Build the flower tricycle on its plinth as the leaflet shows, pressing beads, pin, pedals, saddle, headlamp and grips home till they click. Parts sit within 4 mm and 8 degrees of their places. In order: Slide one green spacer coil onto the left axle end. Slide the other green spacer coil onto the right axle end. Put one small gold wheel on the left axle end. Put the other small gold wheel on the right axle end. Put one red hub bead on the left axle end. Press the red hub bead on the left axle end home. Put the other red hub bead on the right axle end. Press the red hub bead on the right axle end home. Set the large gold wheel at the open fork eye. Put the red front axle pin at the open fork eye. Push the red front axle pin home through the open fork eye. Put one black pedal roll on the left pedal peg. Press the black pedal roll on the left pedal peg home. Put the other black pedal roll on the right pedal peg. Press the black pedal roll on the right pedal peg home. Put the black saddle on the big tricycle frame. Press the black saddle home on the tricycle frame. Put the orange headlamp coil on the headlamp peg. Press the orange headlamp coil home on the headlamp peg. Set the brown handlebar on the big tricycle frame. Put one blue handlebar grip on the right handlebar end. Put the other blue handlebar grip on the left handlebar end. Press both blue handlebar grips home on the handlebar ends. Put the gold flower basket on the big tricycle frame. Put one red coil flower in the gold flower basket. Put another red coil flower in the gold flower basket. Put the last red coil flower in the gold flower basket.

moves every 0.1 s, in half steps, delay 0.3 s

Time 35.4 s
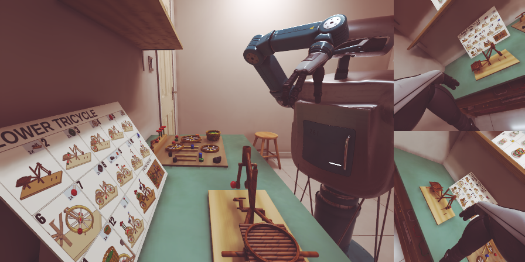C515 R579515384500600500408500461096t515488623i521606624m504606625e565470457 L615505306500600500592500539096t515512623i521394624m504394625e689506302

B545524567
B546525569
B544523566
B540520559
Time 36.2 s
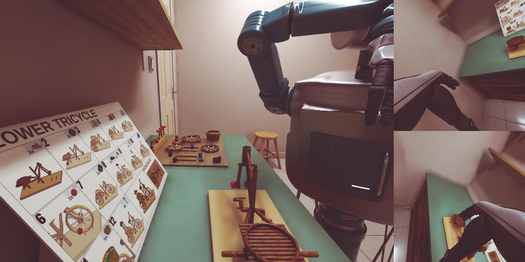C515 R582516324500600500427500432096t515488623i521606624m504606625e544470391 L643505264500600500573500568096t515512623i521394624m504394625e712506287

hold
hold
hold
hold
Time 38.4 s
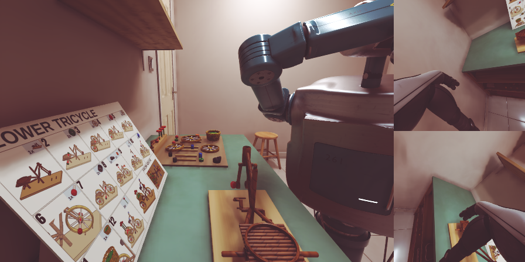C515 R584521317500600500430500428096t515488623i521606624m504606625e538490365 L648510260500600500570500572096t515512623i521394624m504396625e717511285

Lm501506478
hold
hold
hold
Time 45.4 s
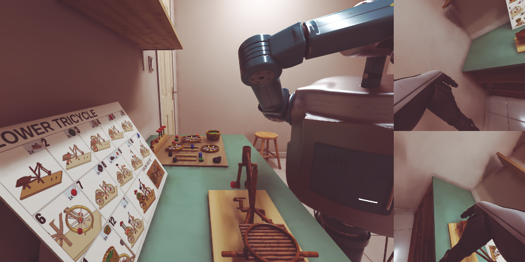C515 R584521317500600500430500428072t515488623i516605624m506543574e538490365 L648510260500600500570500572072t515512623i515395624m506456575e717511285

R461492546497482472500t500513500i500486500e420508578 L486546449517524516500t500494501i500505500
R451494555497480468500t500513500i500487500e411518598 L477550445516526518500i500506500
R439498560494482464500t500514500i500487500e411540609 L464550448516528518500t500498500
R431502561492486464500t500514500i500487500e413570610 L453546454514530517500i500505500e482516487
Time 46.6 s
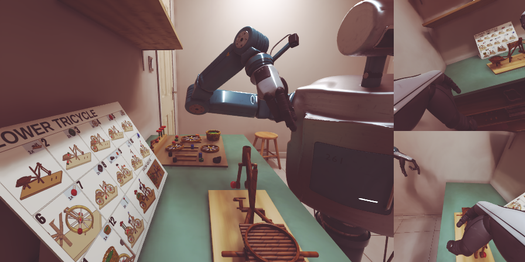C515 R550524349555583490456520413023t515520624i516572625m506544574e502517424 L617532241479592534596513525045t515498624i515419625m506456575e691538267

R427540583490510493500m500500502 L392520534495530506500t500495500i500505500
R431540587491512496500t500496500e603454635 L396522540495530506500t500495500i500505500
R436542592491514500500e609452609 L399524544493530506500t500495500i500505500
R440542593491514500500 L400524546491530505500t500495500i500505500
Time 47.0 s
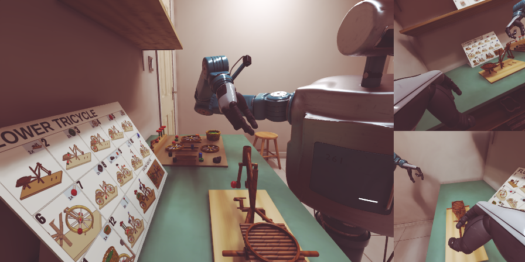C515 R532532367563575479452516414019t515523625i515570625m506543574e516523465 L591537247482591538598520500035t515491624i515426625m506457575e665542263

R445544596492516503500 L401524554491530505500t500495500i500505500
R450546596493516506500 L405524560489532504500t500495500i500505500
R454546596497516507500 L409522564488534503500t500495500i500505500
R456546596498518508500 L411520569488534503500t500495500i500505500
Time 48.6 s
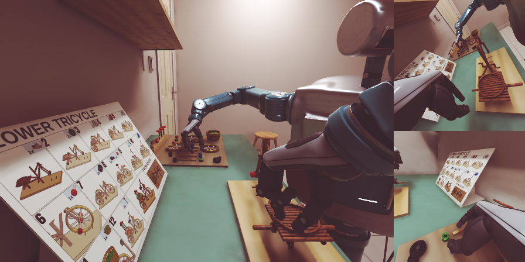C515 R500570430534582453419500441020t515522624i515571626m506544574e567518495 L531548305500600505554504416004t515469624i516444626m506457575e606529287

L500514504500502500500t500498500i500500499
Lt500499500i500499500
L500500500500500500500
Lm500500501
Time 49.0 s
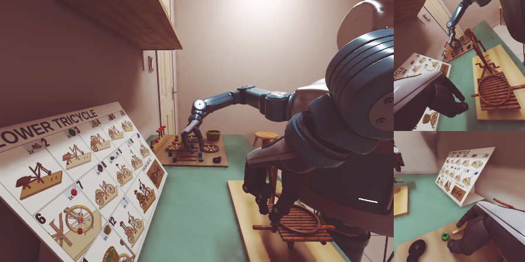C515 R500570430534582453419500441020t515522624i515571626m506544574e567517495 L528552311500600500549500413000t515463624i516445625m506456574e603527290

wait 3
R496500498 B498500500
R492500494 B495500500
R491500491 B493501500
R487500490 B491501500
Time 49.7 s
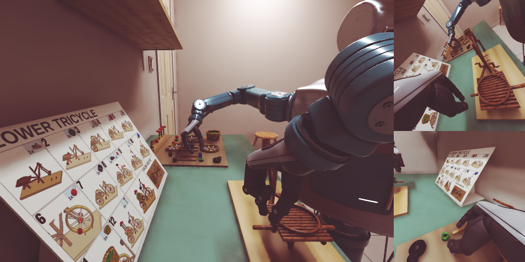C515 R500570430534582454419500441020t515522624i515571626m506544574e567517495 L528552311500600500548500413000t515463624i516443625m506456575e604527290

R484500486 B490501500
R481500485 B488501500
R480500482 B487501500
R478498481 B486501500
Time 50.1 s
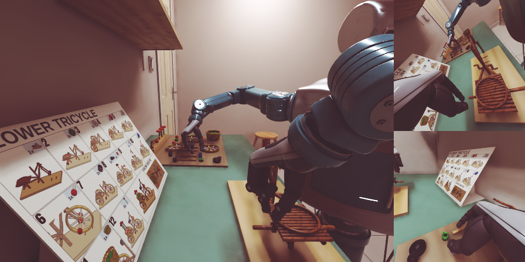C515 R500570430534582454419500441020t515522624i515571626m506544574e566517497 L531552313500600500548500413000t515463624i516443625m506456575e607527293

R476500480 B485502500
R476500480 B484502500
R478500481 B485502500
R478500481 B486501500
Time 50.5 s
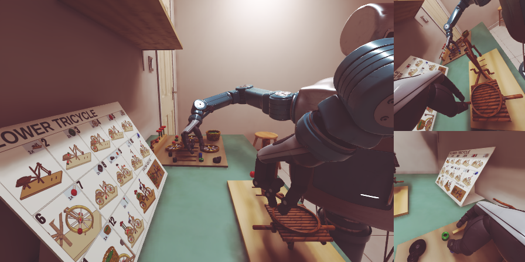C515 R500570430534582454419500441020t515522624i515571626m506544574e565518499 L535552317500600500548500413000t515463624i516443625m506456575e610527296

R478500481 B486501500
R480500482 B487501500
R482500485 B489501500
R484500486 B490501500
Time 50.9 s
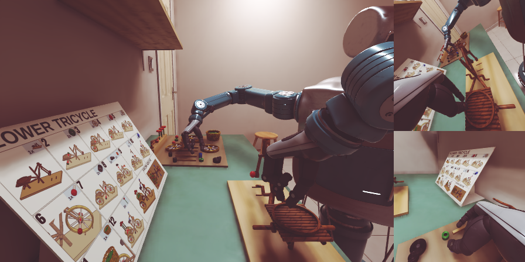C515 R500570430534582454419500441020t515522624i515571626m506544574e564518502 L540552321500600500548500412000t515463624i516443625m506456575e615527300

R487500490 B492501500
R492500494 B494501500
R495500496
R497500497
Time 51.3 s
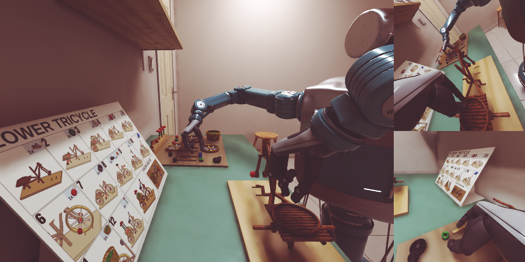C515 R500570430534582454419500441020t515522624i515571626m506544574e563518503 L544552324500600500548500413000t515463624i516443625m506456575e619527303

hold
hold
hold
R504504495 L500506500
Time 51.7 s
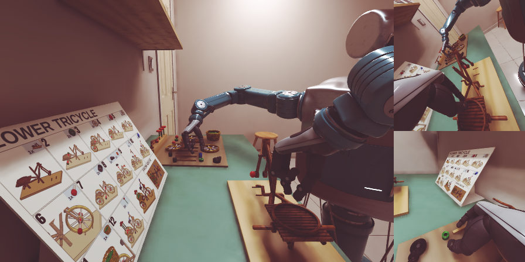C515 R500570430534582454419500441020t515522624i515571626m506544574e563518504 L545552325500600500548500413000t515463624i516443625m506456575e620527304

R508508488 L498516499
R514516480 L499526497e506504492
R519522473 L499534497e509502489
R517526477 L499532497e509504491
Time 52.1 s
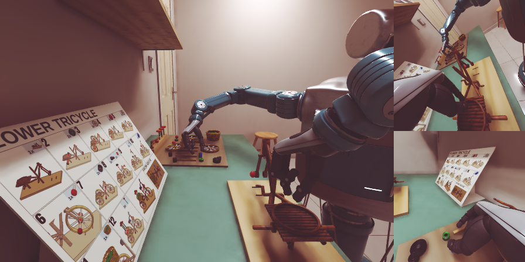C515 R501571430534582454419500441020t515522624i515571626m506544574e563518504 L545553325500600500548500412000t515463624i516443625m506456575e620527304

R511526485 L498528499e504506495
R502520495 L498520499
R501514498 L500516500
L500516500
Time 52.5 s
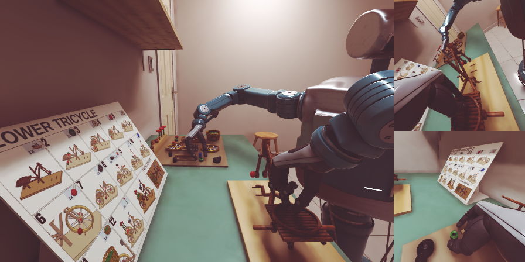C515 R504575425533582454419500442020t515522624i515571626m506544574e563518503 L545559325500600500549500413000t515463624i516445625m506456575e622528303

hold
L498516499
Rt500501501 Li499497501
hold
R499506497
R499508497
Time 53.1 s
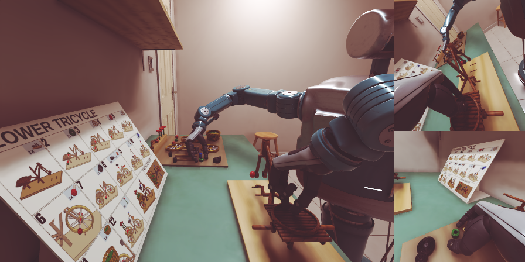C515 R504577425533582453419500442020t516522625i515571626m506544574e562519503 L545560325500600500548500412000t515463624i516445625m506456575e622528302

Rt499501500 Li499496501
R500510496
hold
Rt498501499 Lt500500501
Li499495502
Rt499505500i500496500
R501508498i500495500 L498516499
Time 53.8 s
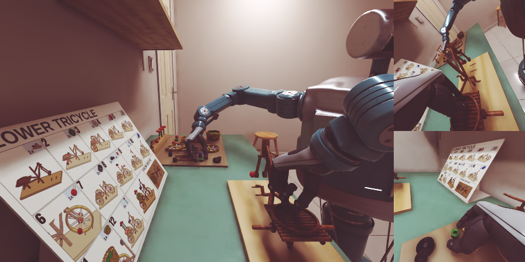C515 R504577425533582454419500442021t516521624i515571625m506544574e561519503 L545559325500600500548500412000t515462625i516444625m506456575e622528302

Ri500494500
Rt499507499i500493499 Lt500502500i499494501
Rt499508499i500494500
Ri500495500
Ri500495500 Li499494501
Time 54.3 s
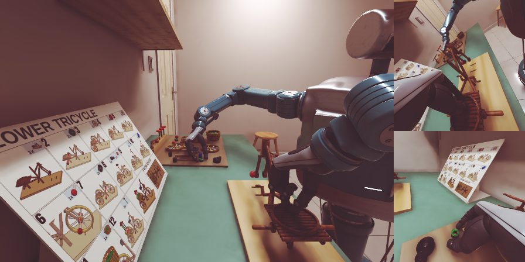C515 R504577425534582454419500441018t516522625i515566626m506544574e562519503 L545559325499600500548500412000t515462625i516445626m506456575e622528302

Rt499507500i501494500
Rt499506500i501494500 Lt500502500i499493501
Rt499506500i501493500
Rt499505498i501495498
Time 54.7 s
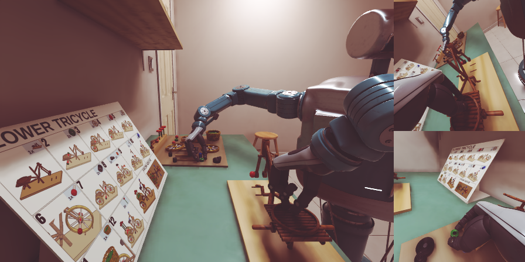C515 R504577425533582453419500442010t516527625i515561626m506544574e562519503 L545560325500600500548500412000t515462624i516444625m506456575e622528302

Rt499510497i501491496m500500498 Lt500501500i499496501
Rt500515495i502486494m500500497 Lt500496499i500503499m500500498
Rt500516496m500500497 Lt501490497i501509497m500500497
Rt500515496m500500497 Lt502485495i503514495
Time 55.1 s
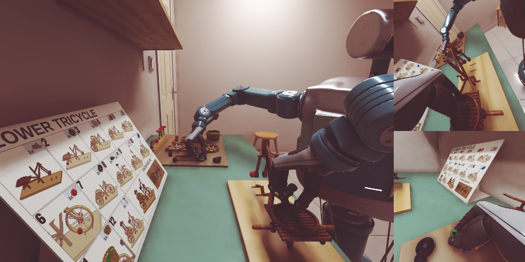C515 R504577425533582453419500442008t516528625i516558626m506544574e562519503 L545560325500600500548500412000t515462624i516444625m506456575e622528302

R499502497m500500497 Lm500500497
R500494496m500500497 Lt501488496i501508497m500500497
R500480496 Lt500503501i499494502m500500503
R500468491501502498500t501511497i502491497m500500497 Lt499504501i498494502
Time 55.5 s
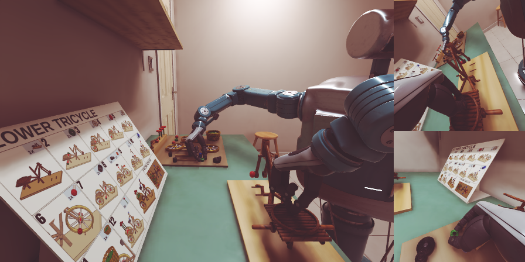C515 R504577425534582454419500441007t516529625i516557625m506544571e562519503 L545560324500600500548500413000t515460623i518449623m506456572e622528302

R499468478502504490500t501507498i501494498m500500497 Lt500505502m500500503
R500472461506506483500m500500497 Lm500500501
R502482442507508475500 Li499496502
R505492427510510469500 Lt500504501i499496501
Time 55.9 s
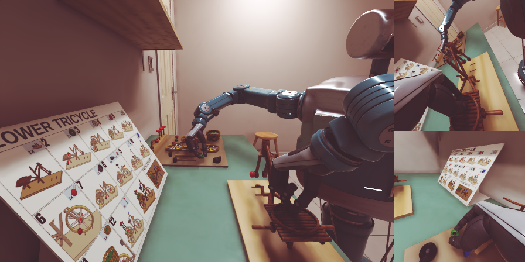C515 R504571422535581454418503443007t515529624i516558626m507544567e561516502 L545560325500600500548500412000t515461624i517447624m506456574e622528302

R503498420510510467500t501509498i501492498 Li499496501
R504498418510512467500t501510498i501491497m500501498 Li499495501
R505498417511512466500t502511497i502489496
R505500417509512465500t502512497i502488496 Lt499504501i499495501
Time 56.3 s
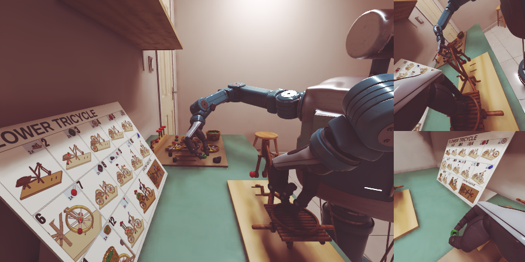C515 R506568408549576456417523449007t516529624i516558626m507544565e550515495 L545560325500600500548500412000t515462624i516446625m506457574e622528302

R505500417509512465500t502514496i502487495m500500499 Li499494501
R506500419511512466500 Lt500505502i499494502
R506500419511512466500
R507500417511512466500
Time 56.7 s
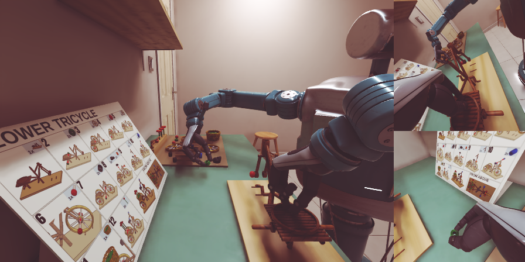C515 R507568393561566457422545457007t516529624i516558626m507545564e539521487 L545560325500600500548500412000t515462624i516445625m506457574e622528302

R507500417511512466500 Lt499506501i499494501
R507500417510512467500e464524415
R506502419510512467500
R506500419511512466500
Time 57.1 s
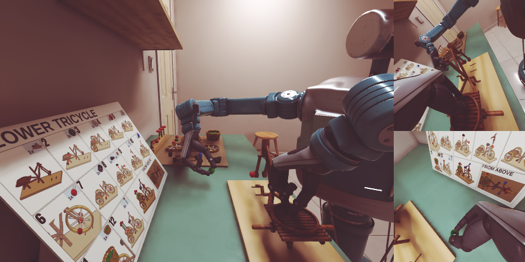C515 R509567376573552456433567468007t516530624i516558625m507545563e528531471 L545559325500600500548500412000t515461625i516445626m506457574e622528302

R507502417511512466500 Lt499507501i499494502
R507502417510512467500
R508502420509512467500 Li499493502
R508500420509512465500
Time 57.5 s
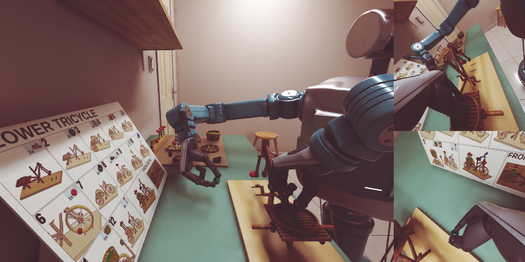C515 R511566357581535452452585480007t516530624i516558625m507545563e520537448 L545560325500600500548500412000t515462624i516444625m506457574e622528302

R509500418511512466500
R511502419510512467500
R512504422510510467500 Lt500504502i499492502
R514506427510510469500
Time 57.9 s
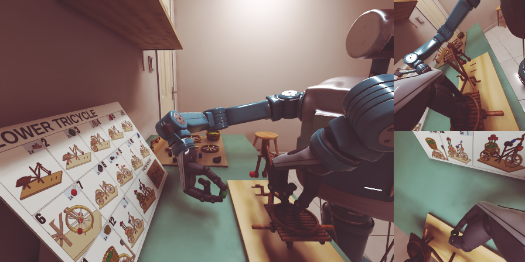C515 R513565342583519448471595489007t516530624i516558625m507545563e520539434 L545560325499600500548500412000t515464624i516445625m506457574e622528302

R521510439507510475500
R524514456506508483500
R524516476504504491500 Li498492501
R518514489502502496500t502510498i502491497
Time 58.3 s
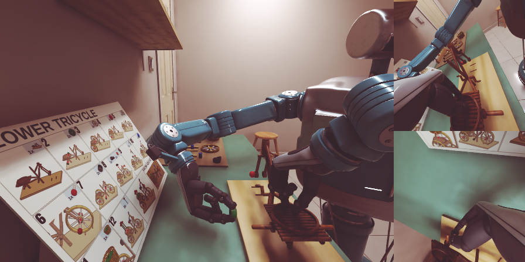C515 R516565326582504443493600498007t516530624i516558625m507545563e523540414 L545559325500600500548500412000t515463625i516444626m506457574e622528302

R510510498t501507499i501494499
Ri501494498m500500501 Lt500505501
hold
Rt501506498i501492497 Li499493502
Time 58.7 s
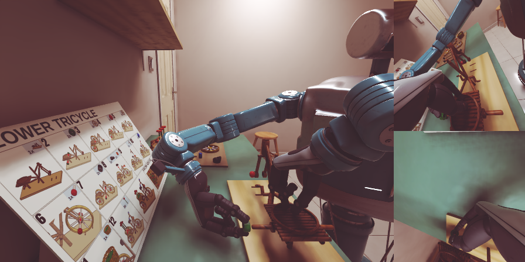C515 R521568321581500441500600500007t517529625i516558626m507545563e525543410 L545559325500600500548500412000t515462625i516443625m506456574e622528302

Lt500506501
R498500499501500498500 Li499494502
hold
R499502497
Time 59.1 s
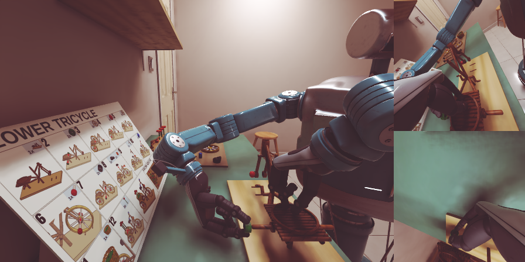C515 R521568321581500441499600500007t517529625i516558626m507545564e525543410 L545559325500600500548500412000t515462625i516443625m506456574e622528302

hold
hold
hold
hold
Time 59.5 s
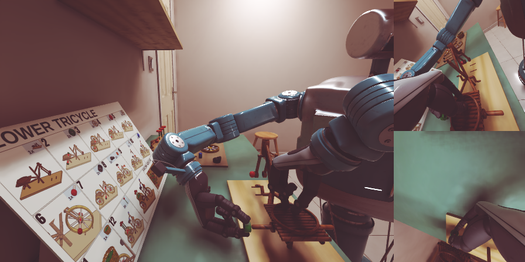C515 R521568321581500441500600500008t517529624i516558625m507545564e525543410 L545559325499600500548500412000t515463625i516444626m506456574e622528302

hold
R496502498 Li498492502
Lt499504501
hold
R498502499 Lt500504500
hold
Lt500503500
R500502500 Li498491501
